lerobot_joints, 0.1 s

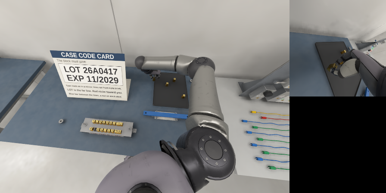R joints 92 45 68 84 -113 -95 136, 526 -293 70, 1 0 -100, -8 -100 0, 3, tips 13 27 104, 13 49 106, 5 37 57, -9 34 51. Torso joints 832. Base. Head -25 59. Camera 113 -30 638, 46 -21 -86, -42 -91 0
{"j1.pos": 91.6, "j2.pos": 45.4, "j3.pos": 67.8, "j4.pos": 84.1, "j5.pos": -113.4, "j6.pos": -95.3, "j7.pos": 136.3, "grip.pos": 3, "thumb_x.pos": 13.2, "thumb_y.pos": 27.2, "thumb_z.pos": 104.2, "index_x.pos": 13.3, "index_y.pos": 48.6, "index_z.pos": 105.6, "middle_x.pos": 5.5, "middle_y.pos": 36.5, "middle_z.pos": 57.0, "ring_x.pos": -8.6, "ring_y.pos": 33.6, "ring_z.pos": 51.1, "t1.pos": 831.9, "forward.pos": 0.0, "left.pos": 0.0, "turn_left.pos": 0.0, "pan.pos": -24.6, "tilt.pos": 59.4}

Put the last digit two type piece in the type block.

{"j1.pos": 94.1, "j2.pos": 50.9, "j3.pos": 66.3, "j4.pos": 103.3, "j5.pos": -120.9, "j6.pos": -93.1, "j7.pos": 131.1, "grip.pos": 1, "thumb_x.pos": 13.2, "thumb_y.pos": 33.2, "thumb_z.pos": 103.2, "index_x.pos": 14.3, "index_y.pos": 41.6, "index_z.pos": 103.4, "middle_x.pos": 5.5, "middle_y.pos": 36.5, "middle_z.pos": 55.9, "ring_x.pos": -8.6, "ring_y.pos": 34.1, "ring_z.pos": 50.0, "t1.pos": 835.4, "forward.pos": 0.1, "left.pos": 0.0, "turn_left.pos": 0.0, "pan.pos": -24.6, "tilt.pos": 59.4}
